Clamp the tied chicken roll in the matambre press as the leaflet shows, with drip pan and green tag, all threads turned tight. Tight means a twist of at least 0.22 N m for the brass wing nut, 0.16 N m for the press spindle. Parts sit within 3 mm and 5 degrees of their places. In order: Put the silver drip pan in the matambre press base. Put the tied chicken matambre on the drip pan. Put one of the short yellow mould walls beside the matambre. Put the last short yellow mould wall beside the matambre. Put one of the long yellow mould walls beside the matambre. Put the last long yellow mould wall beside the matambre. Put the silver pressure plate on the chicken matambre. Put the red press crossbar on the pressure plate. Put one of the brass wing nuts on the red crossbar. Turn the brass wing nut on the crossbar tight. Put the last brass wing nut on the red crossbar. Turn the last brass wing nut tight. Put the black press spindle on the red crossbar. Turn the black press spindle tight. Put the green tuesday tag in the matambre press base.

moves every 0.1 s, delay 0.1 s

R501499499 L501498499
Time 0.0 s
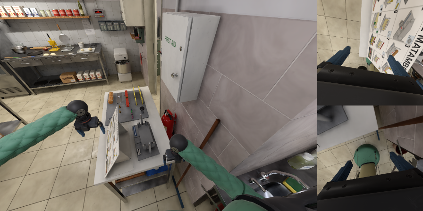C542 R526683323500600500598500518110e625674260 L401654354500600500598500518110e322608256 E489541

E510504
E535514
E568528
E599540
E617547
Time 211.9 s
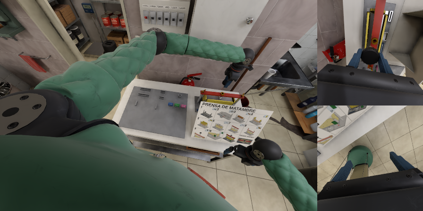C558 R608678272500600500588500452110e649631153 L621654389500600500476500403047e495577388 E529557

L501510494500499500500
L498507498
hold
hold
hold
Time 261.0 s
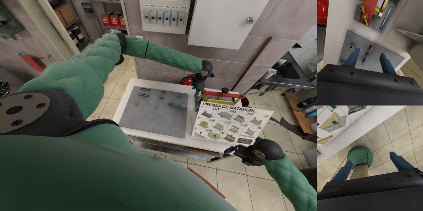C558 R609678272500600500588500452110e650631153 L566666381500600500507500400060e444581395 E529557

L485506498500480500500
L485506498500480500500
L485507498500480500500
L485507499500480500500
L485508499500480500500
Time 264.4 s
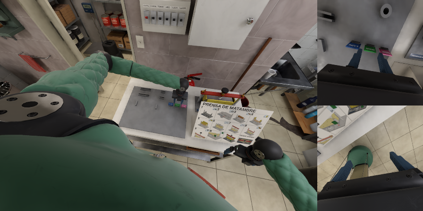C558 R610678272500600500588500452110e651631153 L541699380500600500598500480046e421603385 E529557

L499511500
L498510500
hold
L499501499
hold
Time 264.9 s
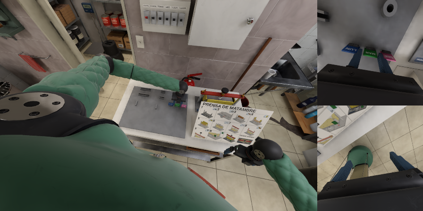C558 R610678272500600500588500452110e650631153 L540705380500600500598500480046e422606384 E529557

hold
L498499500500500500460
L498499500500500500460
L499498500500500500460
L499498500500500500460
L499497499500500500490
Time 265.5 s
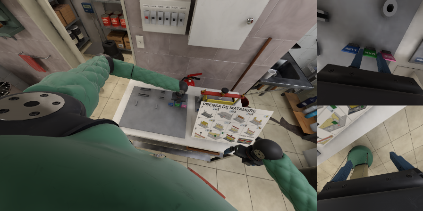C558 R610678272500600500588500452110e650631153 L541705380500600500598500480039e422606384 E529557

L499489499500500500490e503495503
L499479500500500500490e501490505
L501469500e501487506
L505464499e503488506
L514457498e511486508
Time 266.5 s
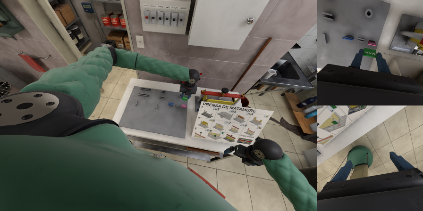C558 R610678272500600500588500452110e651631153 L554677379500600500598500481039e431595390 E529557

L549480494500499500500e552497504
L550482494
L551486494
L552489494
L552492494501499499500e556501493
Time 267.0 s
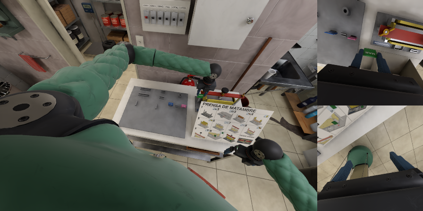C558 R609678272500600500588500452110e650631153 L581667376499600500598501482039e457594391 E529557

L553493494e557499491
L554495494e559500488
L553497494500499499500e558502485
L553499494e557503482
L553501494e558502479
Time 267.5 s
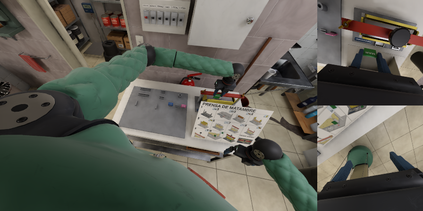C558 R609678272500600500588500452110e650631153 L609665373499600500599501484039e484594387 E529557

L554503493
L552504494
L549506494501499500500
L545508495
L536512495e545503470
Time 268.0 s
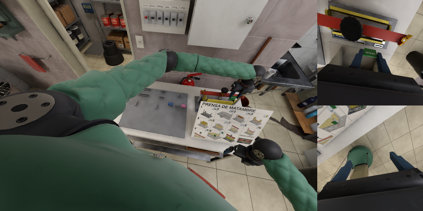C558 R609678272500600500588500452110e649631154 L636667370499600500599501484039e511594375 E529557

L524516497e535505474
L511521498e521508480
L502525497500500499500
L497526496
L497526493
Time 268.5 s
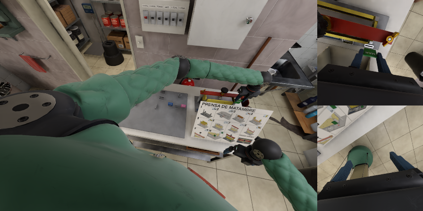C558 R608678273500600500588500452110e648632154 L648677368499600500599501485039e523597366 E529557

L497526491
L497524491
L497525489
L497523489e510511486
L497519491
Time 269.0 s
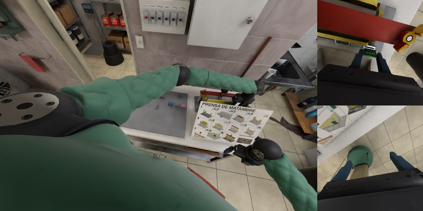C558 R608678272500600500588500452110e649631154 L648691364500600500599500485039e524605361 E529557

L497514494
L497508496
hold
hold
hold
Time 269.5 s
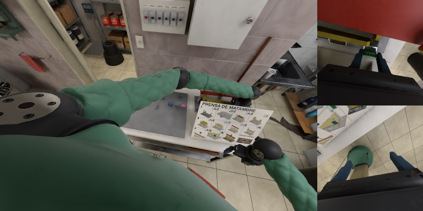C558 R608677273500600500588500452110e649632154 L647698361500600500599500485039e524608359 E529557

hold
hold
L499497499
L498496499
hold
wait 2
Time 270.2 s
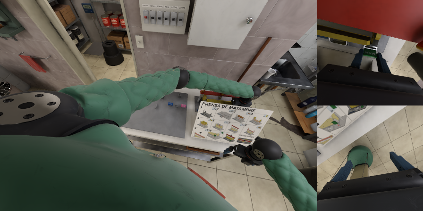C558 R608677273500600500588500452110e649632154 L647697361500600500599500485039e524608359 E529557

L499504500501500499508
L500508500
L499510500501500499500
L499507499
L498509499500500500508
L498509499500500500500
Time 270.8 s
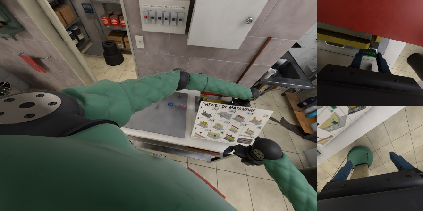C558 R608677273500600500588500452110e649632154 L647702361501600501599499485039e524610358 E529557

L498505500
hold
hold
hold
L498498499500500500517
hold
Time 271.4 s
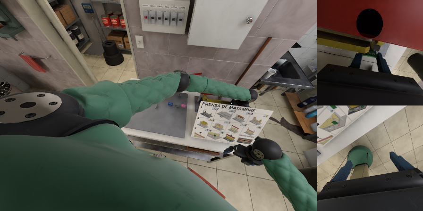C558 R608677273500600500588500452110e649632154 L647704362501600501599500485039e525611356 E529557

hold
L499498500
L499497500
L499490500
L498481500
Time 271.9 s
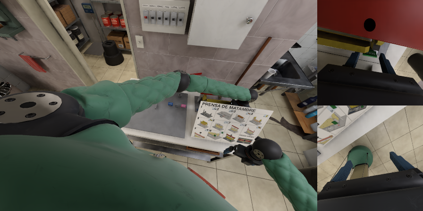C558 R608677273500600500588500452110e649632154 L647704361500600501599500485056e525611356 E529557

L498474502e505488503
L499472503e506486503
L500470507e507486503
L500470510e506487502
L500469512e506486502
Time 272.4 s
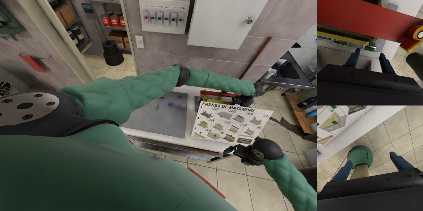C558 R608678273500600500588500452110e649632154 L647691364501600501599500485056e524605361 E529557

L501468510
L500467508
L499465506
L499466503
L499465501e505483503
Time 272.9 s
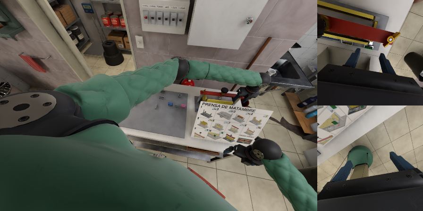C558 R608678272500600500588500452110e649632154 L648675368501600501599500485056e522598366 E529557

L499462500
L498459501
L498462500
L498466499
L499474498
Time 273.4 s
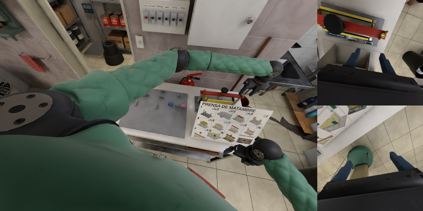C558 R608678272500600500588500452110e649631154 L648656369501600501599500485056e521589371 E529557

L499480499e507489498
L498488500e508493497
hold
hold
hold
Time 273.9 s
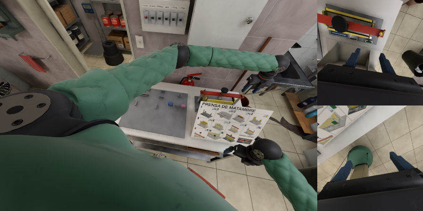C558 R608678272500600500588500452110e649631154 L648650369500600501599500485056e521585372 E529557

hold
hold
hold
hold
hold
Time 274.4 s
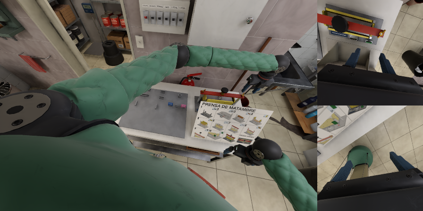C558 R608678272500600500588500452110e649631154 L648650369500600501599500485056e521585372 E529557

done
